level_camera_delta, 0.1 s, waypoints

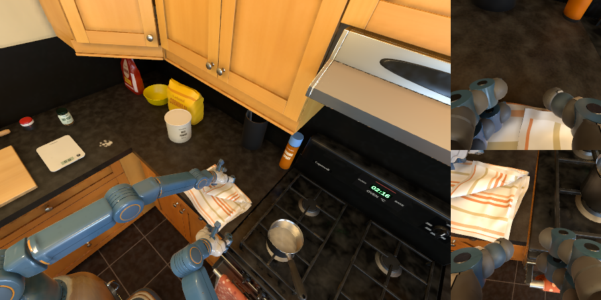R 42 823 310, 45 67 59, 79 0 -61, 24, tips 0 -24 115, 15 23 118, -15 22 117. L 79 899 645, 64 56 53, 73 -23 -64, 35, tips 0 29 116, 15 -28 117, -15 -28 117. Camera 1870, 6 74 67, 100 -8 0

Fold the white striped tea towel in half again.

R500500500500501500501t500499501i500500500m501502500 L506514497500501500501t500500500i500500500m500500500
